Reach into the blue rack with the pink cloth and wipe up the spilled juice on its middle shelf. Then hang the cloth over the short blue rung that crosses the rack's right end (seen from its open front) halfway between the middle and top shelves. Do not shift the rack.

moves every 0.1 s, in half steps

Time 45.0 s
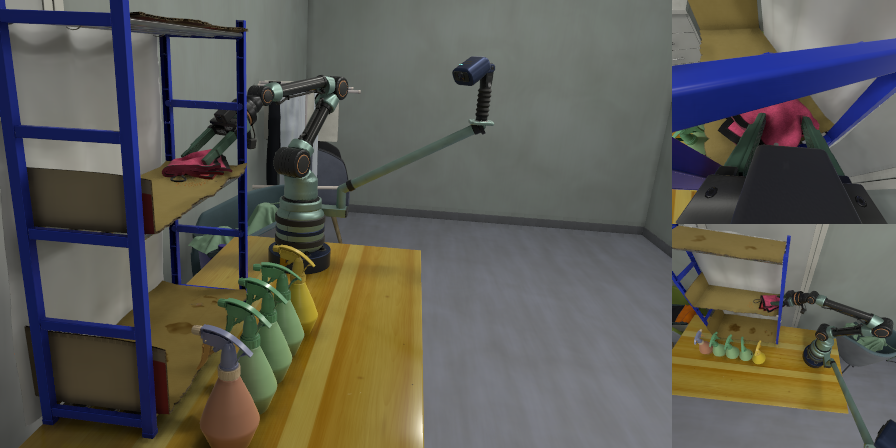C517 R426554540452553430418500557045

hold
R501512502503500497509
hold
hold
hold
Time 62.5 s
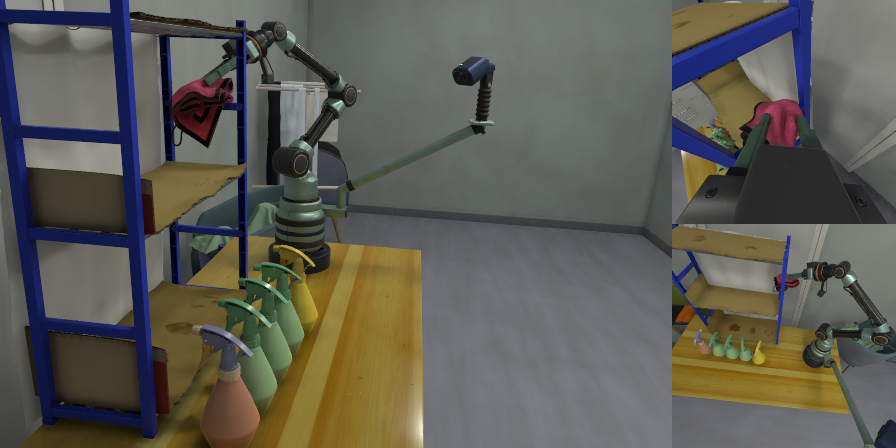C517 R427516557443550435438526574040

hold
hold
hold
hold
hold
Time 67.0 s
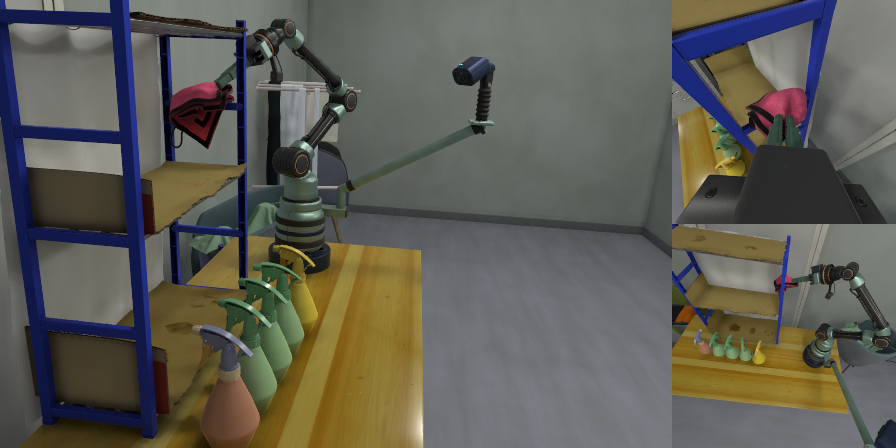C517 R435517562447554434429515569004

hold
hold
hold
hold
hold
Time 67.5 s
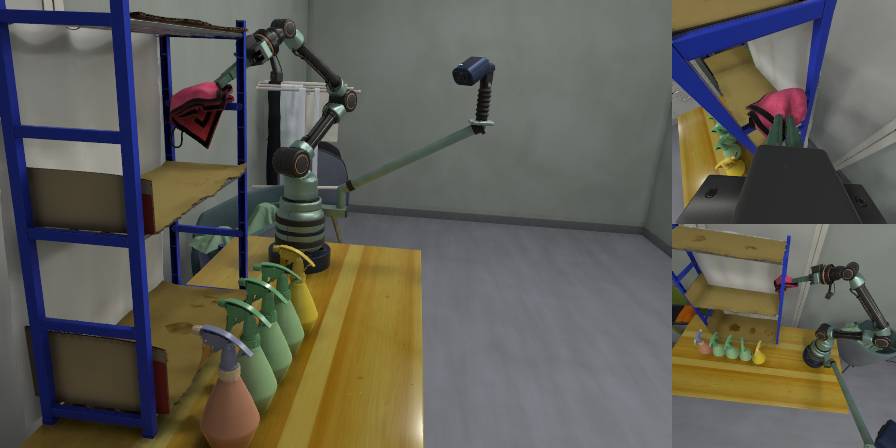C517 R435517562447553434429515569004

hold
R499492498499500503500
R497484497497500503500
R495474494496498506500
R495468489495496509500
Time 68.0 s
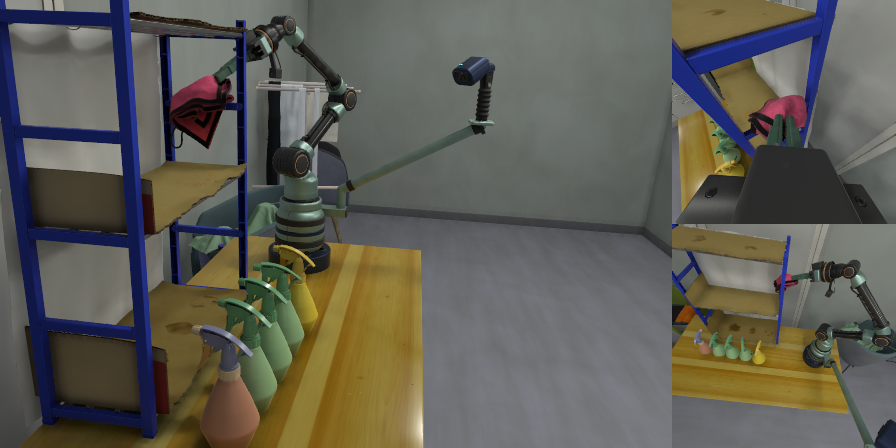C517 R434512561446550432428514568004

R495468485494494511500
R495470478494494511500
R493474470494494511500
R491480465491492510500
R491488460491492510500
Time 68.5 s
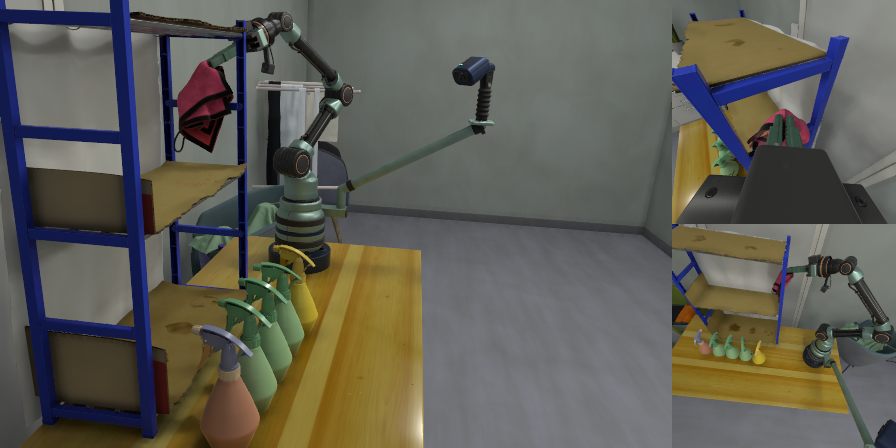C517 R432506553446540426423510563004

R492496458493492510500
R493498459494492507500
R492502462496494506500
R493504470
R497502479499496503500
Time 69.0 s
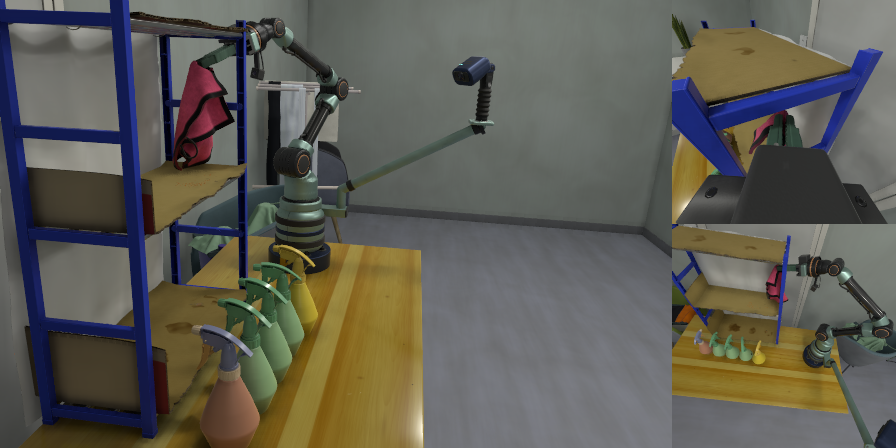C517 R430506544447535423419508559004

R500500489
hold
hold
hold
hold
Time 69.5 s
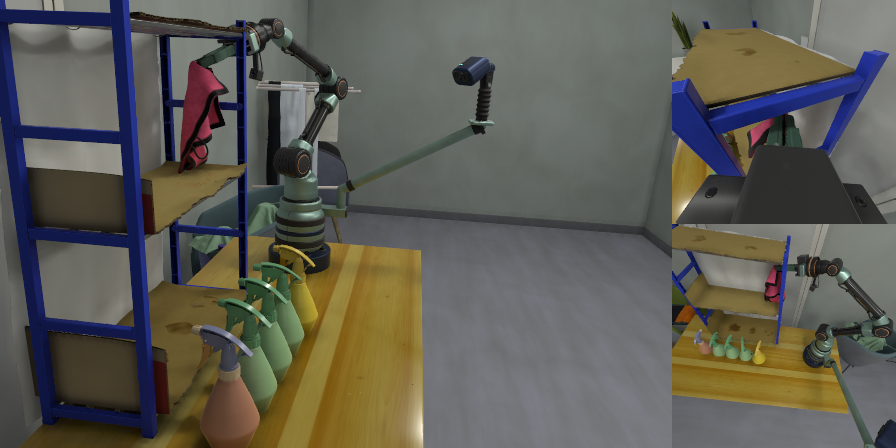C517 R429506542448535422419508558004

hold
hold
hold
hold
hold
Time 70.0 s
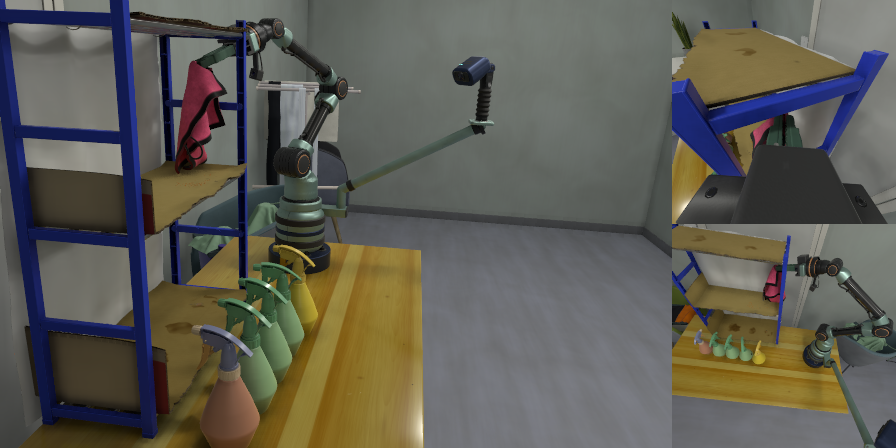C517 R429506543448535422419508558004

hold
hold
hold
hold
hold
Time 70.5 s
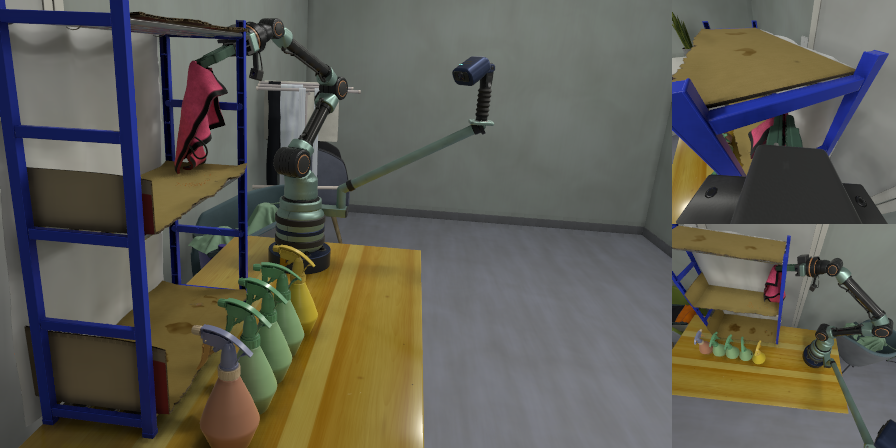C517 R429506543448535422419508558004

hold
hold
hold
hold
hold
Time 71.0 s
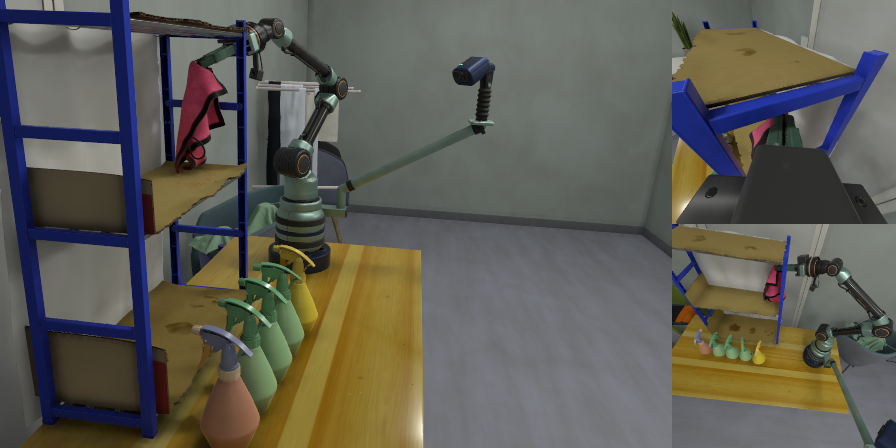C517 R429506543448535422419508558004

hold
hold
hold
hold
hold
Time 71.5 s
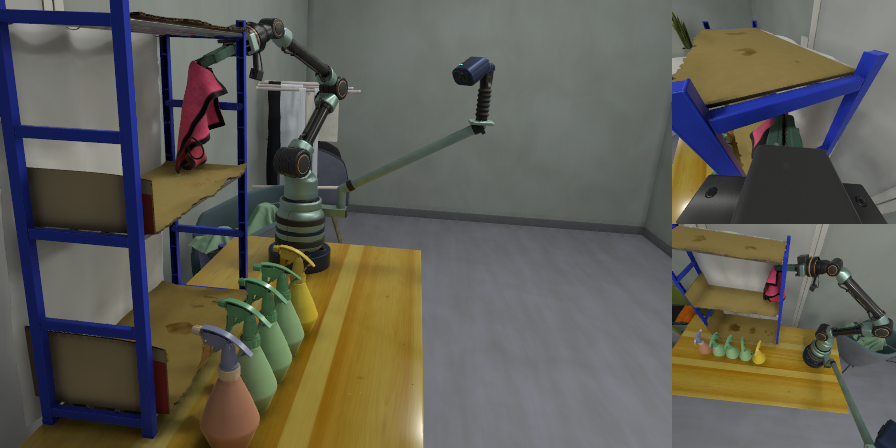C517 R429506543448535422419508558004

hold
hold
hold
hold
R503498512501502497500
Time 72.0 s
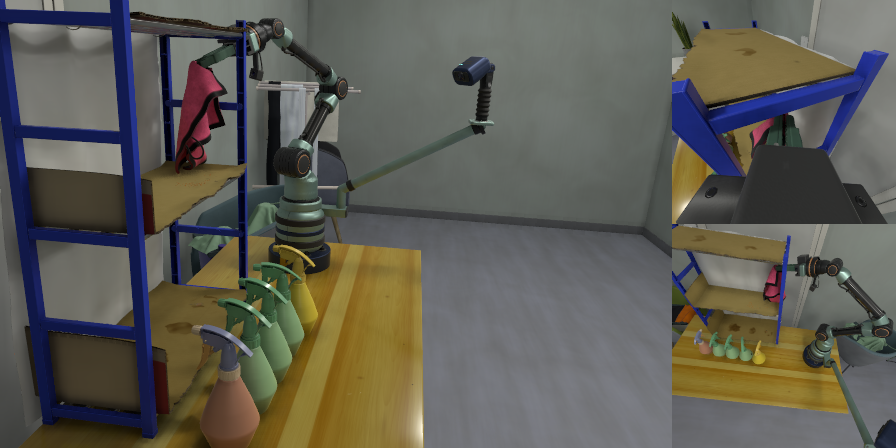C517 R429506543448535422419508558004

R502498525503504497500
R503498540505506496500
R503498551508510492500
R504504557508512488500
R503510560510514487500
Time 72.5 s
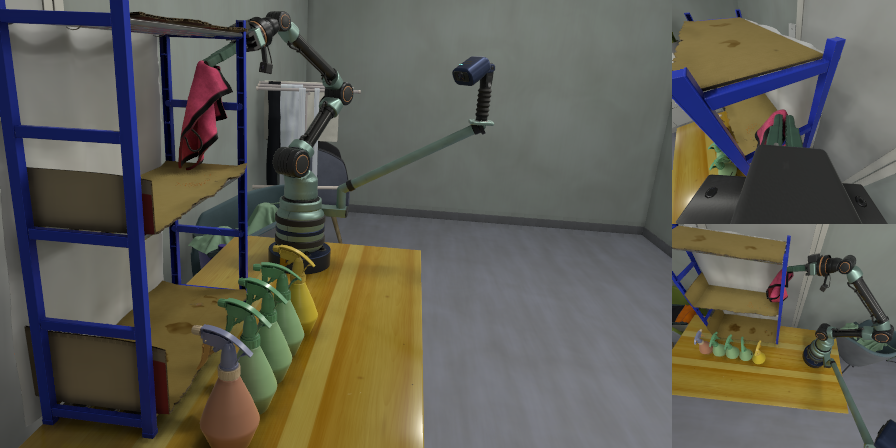C517 R431506554444542428424510564004

R502522558511516486500
R501534556512516484500
R502548549513516481500
R503556540513514481500
R500562524512510484500
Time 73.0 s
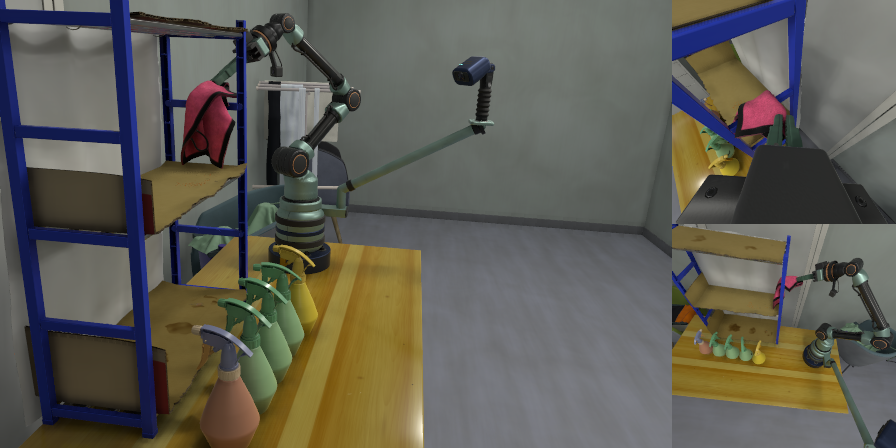C517 R432518568444559442436514576004

R499566512511506484500
R500566504507506486500
R501562502506504489500
R500560500505502491500
R500558496504500494500
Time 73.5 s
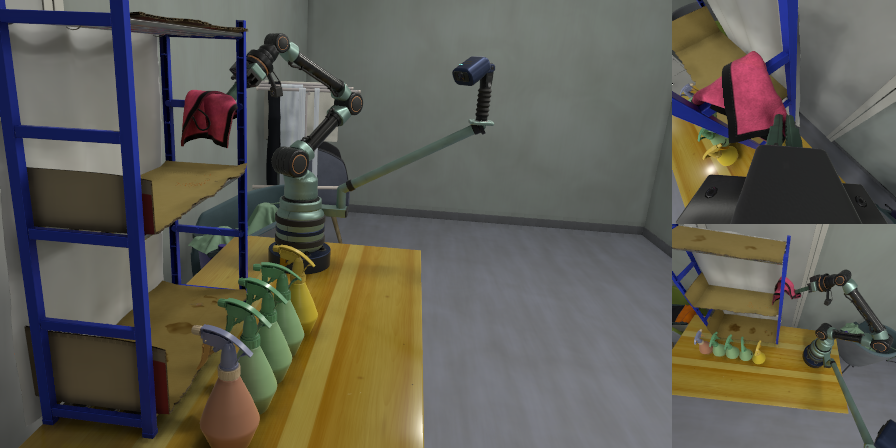C517 R432535569449568448440516579004

R501554493505498496500
R500550489503498497500
R499544487503496497500
R501538487
R500528489502498499500
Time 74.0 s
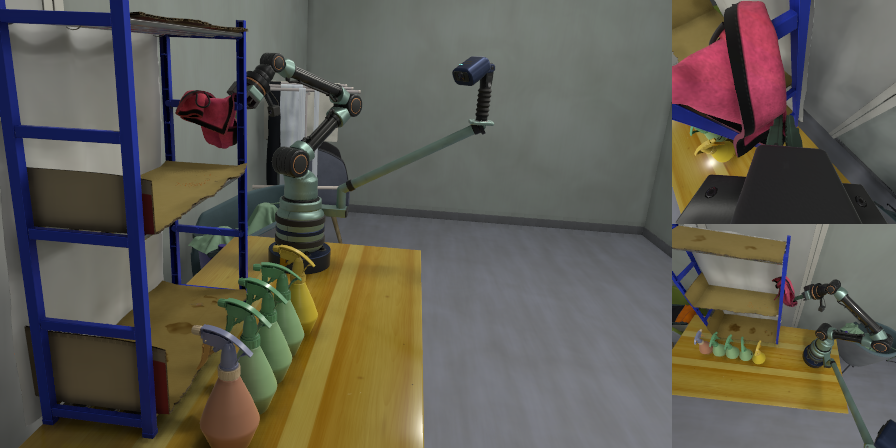C517 R432547565452571448438515577004

R499518492500498500500
R500510496
hold
hold
hold
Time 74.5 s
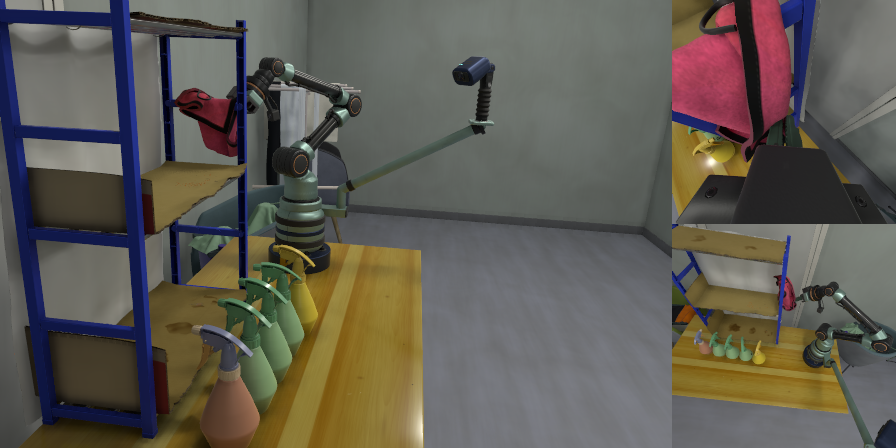C517 R432549564453570447437515577004

hold
hold
hold
hold
hold
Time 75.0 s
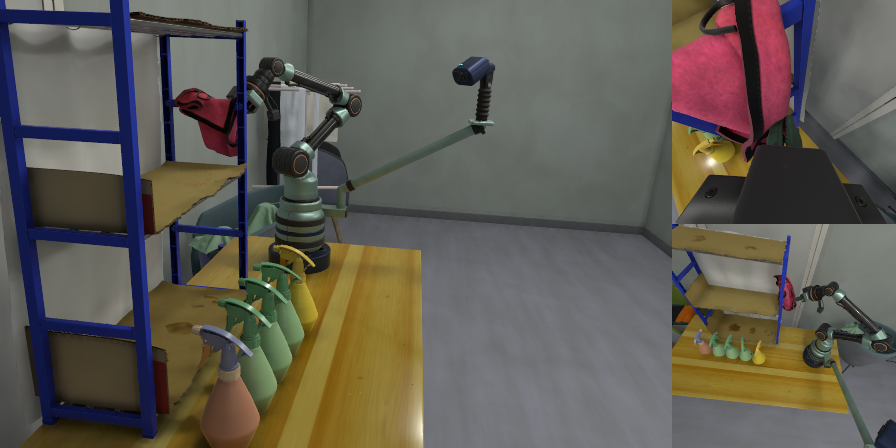C517 R432549564453570447437515577004

hold
R498492501
R499482503
R501472506497502503500
R501466506495502504500
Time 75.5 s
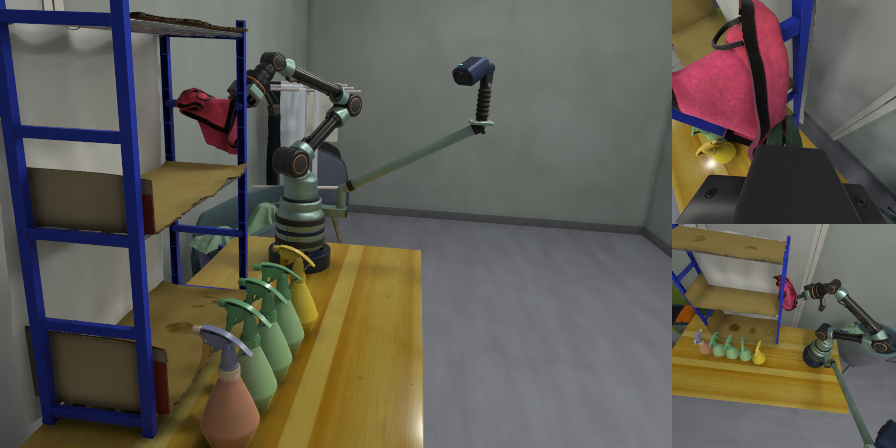C517 R432545565451569447438515577004

R501462506495502504500
R500460504495502504500
R500460504494502505500
R500462504494502505500
R500460504494502507500
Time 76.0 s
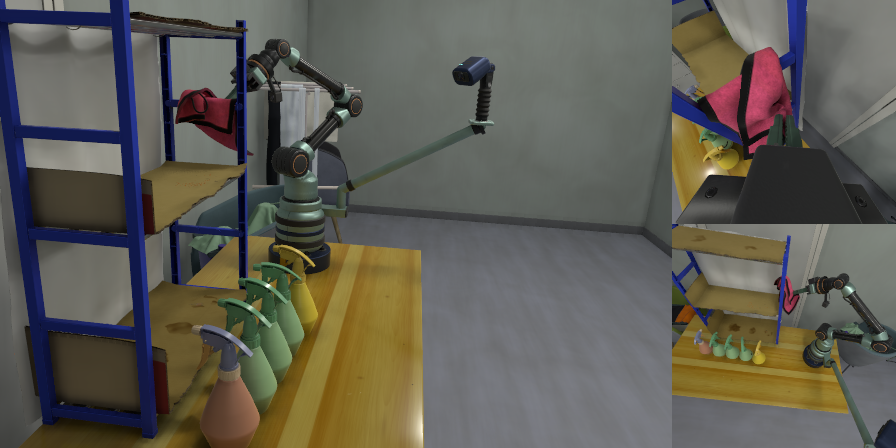C517 R432535566448564444438516577004

R500458504494500507500
R499458503492500508500
R498458501493500510500
R498456496491498510500
R499458492491496510500
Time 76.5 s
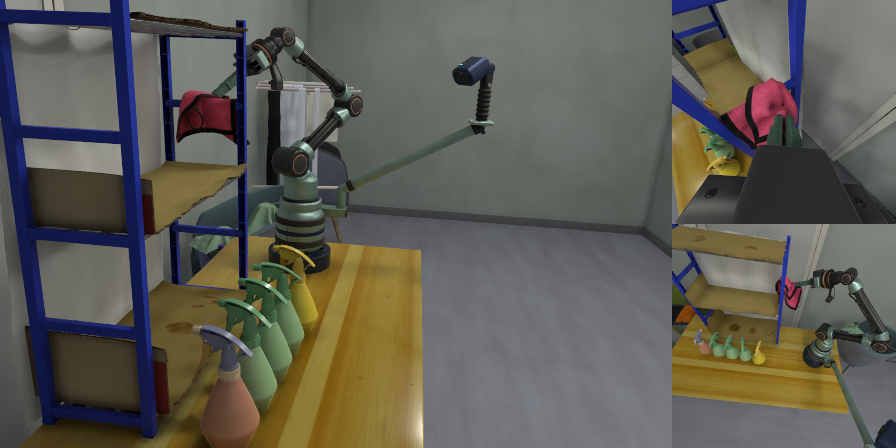C517 R432522566443555439435516575004

R498462486493494510500
R497466479493494510500
R498474481495494509500
R499482487496496506500
R499492494
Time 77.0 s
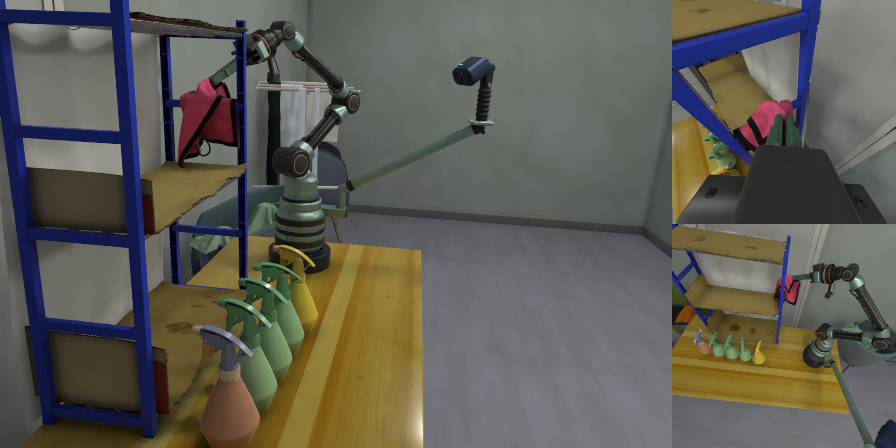C517 R431515563442549434431514571004

hold
hold
hold
hold
hold
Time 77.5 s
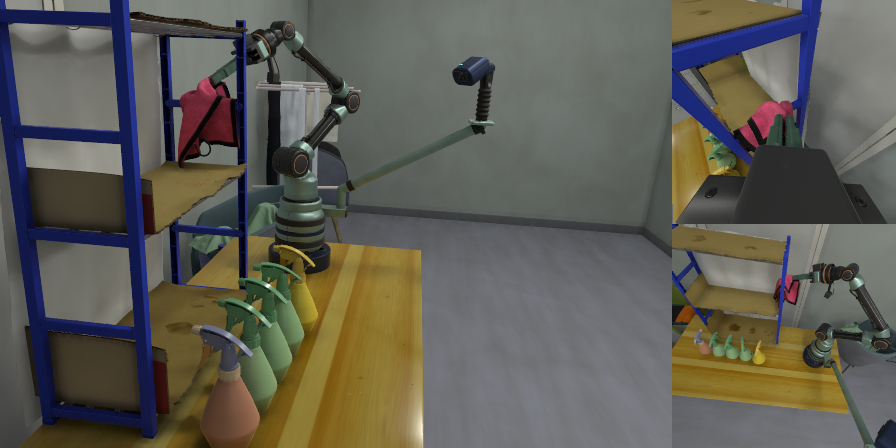C517 R431515562442548434431514571004

hold
hold
R501506502501500497500
R502516504504502494500
R501526508506502493500
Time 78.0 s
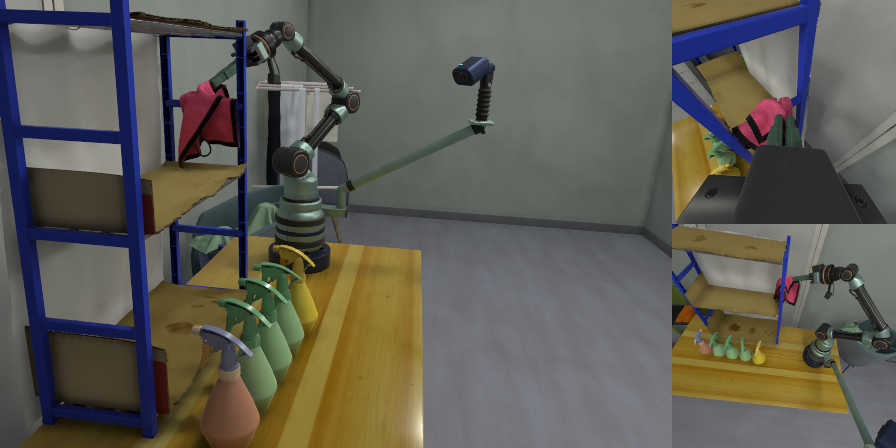C517 R432517563443551436432515572004

R502532510507504490500
R501536506506504489500
R501538502508502488500
R501536502509502490500
R500536500507502490500
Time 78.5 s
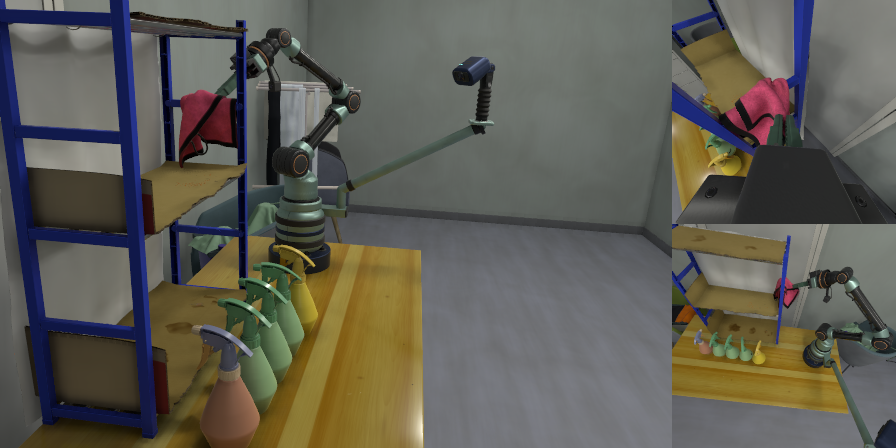C517 R432527564447561441436516575004

R499534498506500493500
R499528498506500493500
R499522498504500494500
R499516498503500497500
R500508500
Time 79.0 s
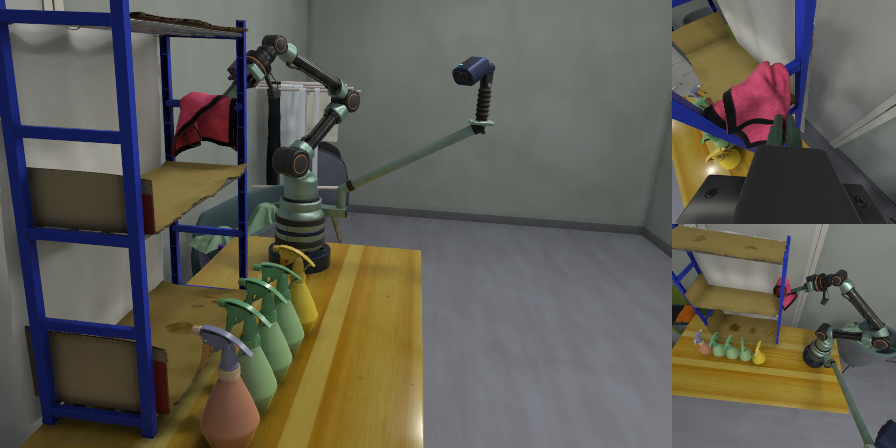C517 R432533564450565444436516575004

hold
hold
R500500500
hold
hold
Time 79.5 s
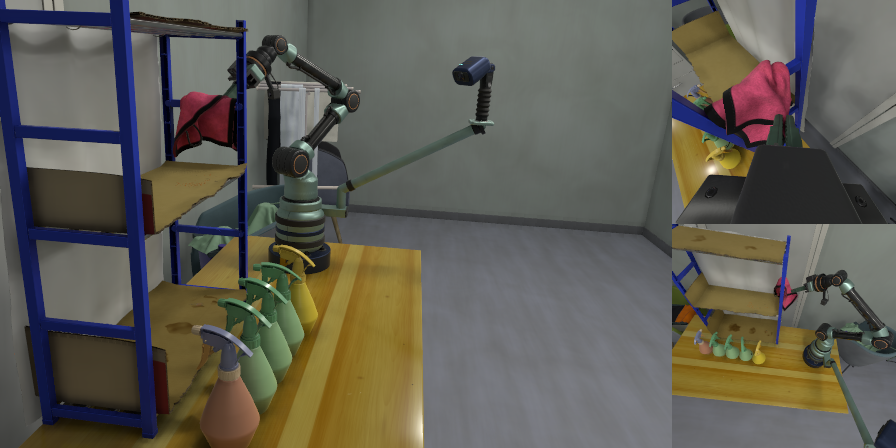C517 R432533564450565444436516575004

hold
hold
hold
hold
hold
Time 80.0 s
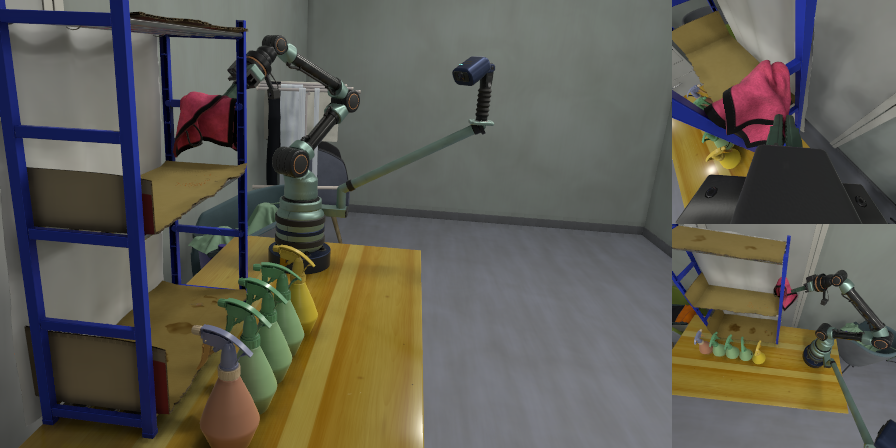C517 R432533564450565444436516575004

hold
R501502502502500499510
R501502502502500499530
R501502502
R502502504500500500517
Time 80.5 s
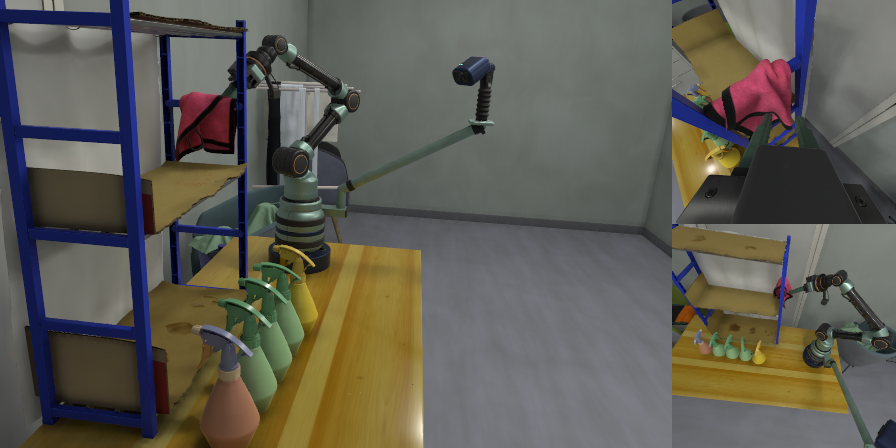C517 R432534564450566444436516575043

R504502505
R504500505500500500504
R504498505
R504498505499500498504
R507496506
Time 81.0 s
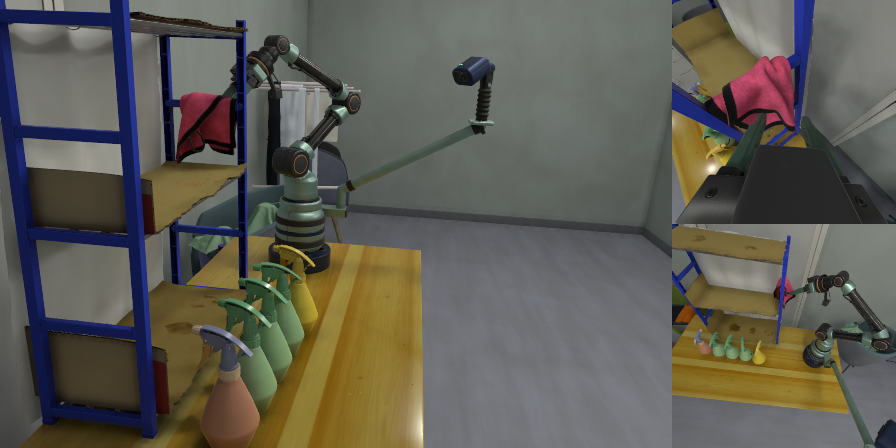C517 R433534565450566444437516576051

R509494509502500499504
R510492513504500498500
R513488514503500497507
R517484519505500496500
R521480523506500495512
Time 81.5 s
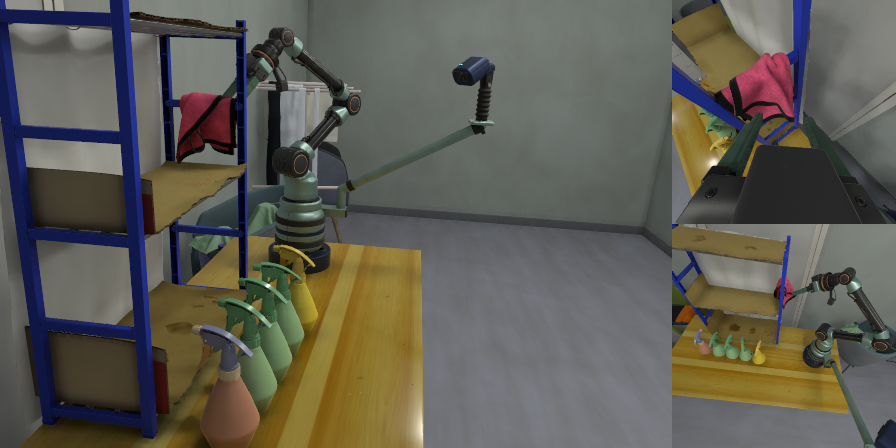C517 R437530570452569446437515576073

R525472526510498493500
R526466530515496493506
R525468526515494493500
R519472518513494494500
R509484509507496497500
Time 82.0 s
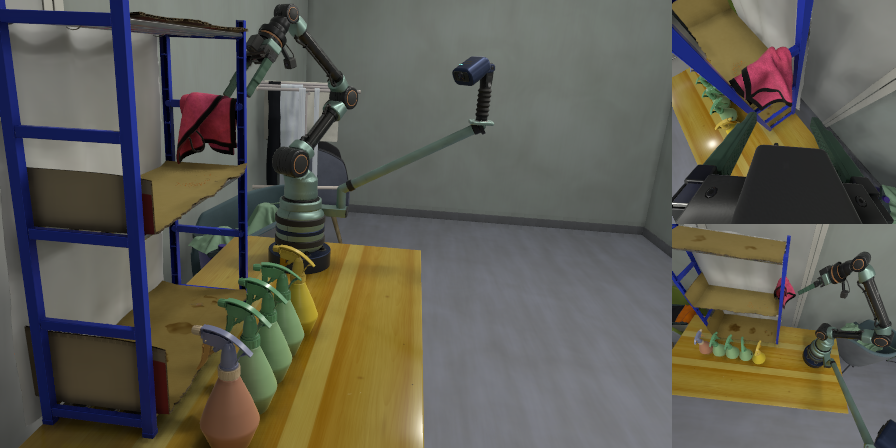C517 R444522576458578453434510575080

hold
hold
hold
hold
hold
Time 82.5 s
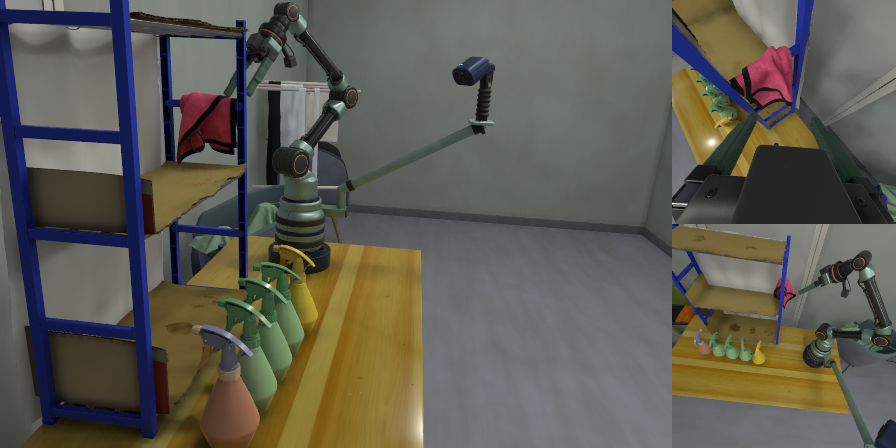C517 R444522576458578453434510575080

hold
hold
hold
hold
hold
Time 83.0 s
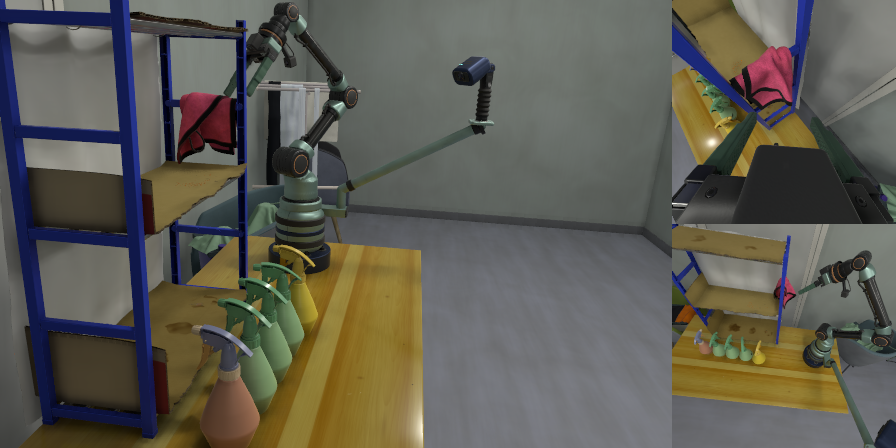C517 R444522576458578453434510575080

hold
hold
hold
hold
hold
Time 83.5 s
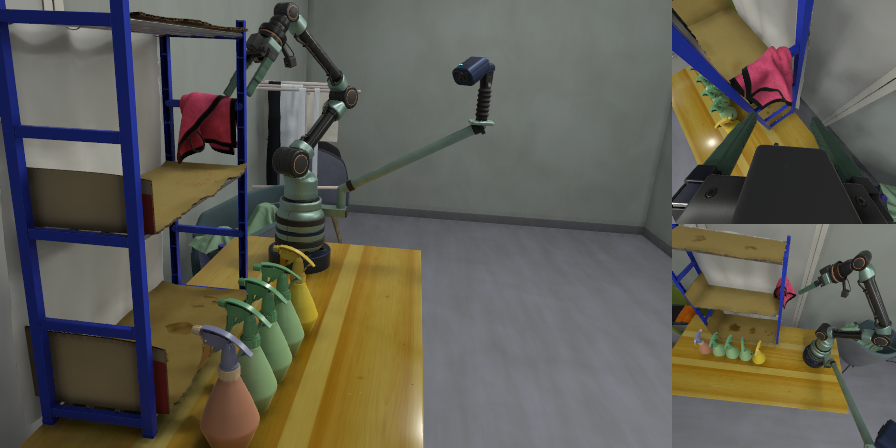C517 R444522576458578453434510575080

hold
hold
hold
hold
hold
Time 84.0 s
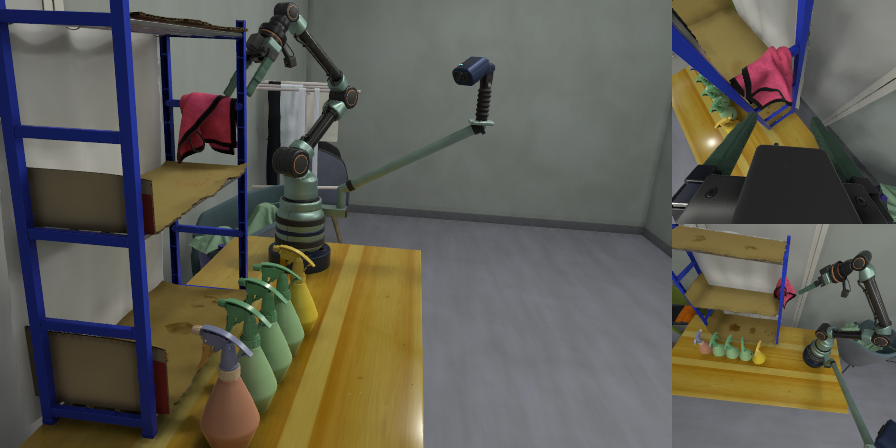C517 R444522576458578453434510575080

done
